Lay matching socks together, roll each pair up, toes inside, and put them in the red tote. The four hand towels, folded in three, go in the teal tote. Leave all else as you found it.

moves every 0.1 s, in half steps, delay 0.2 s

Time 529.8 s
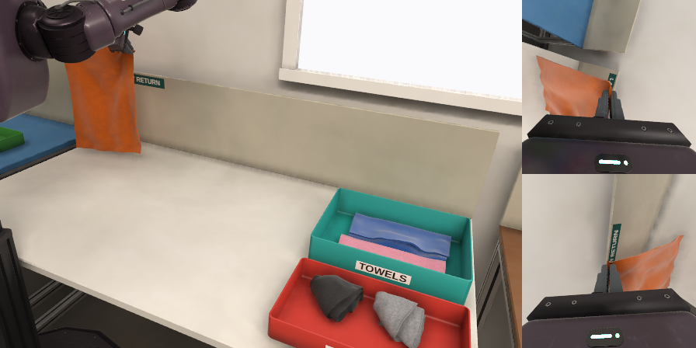C526 R388567622509562578493579439003e446511532 L331567628509562578507421561003e258497555

hold
hold
hold
hold
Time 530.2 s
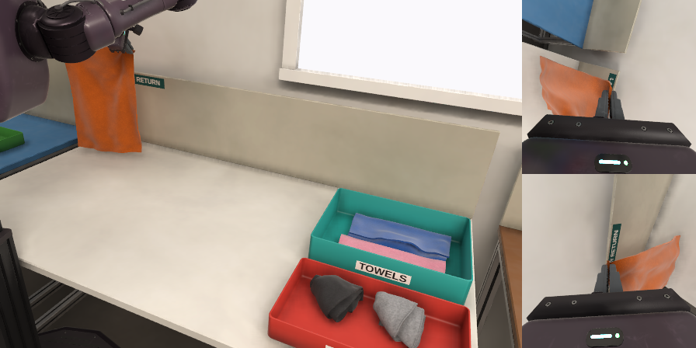C526 R388567622509562578493579439003e446511532 L331567628509562578507421561003e258497555

hold
hold
hold
hold
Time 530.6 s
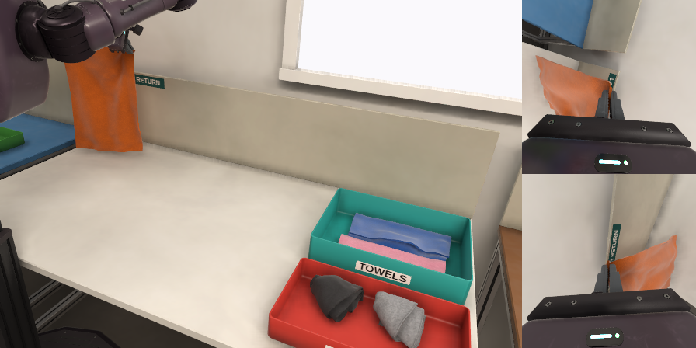C526 R388567622509562578493579439003e446511532 L331567628509562578507421561003e258497555

hold
hold
hold
hold
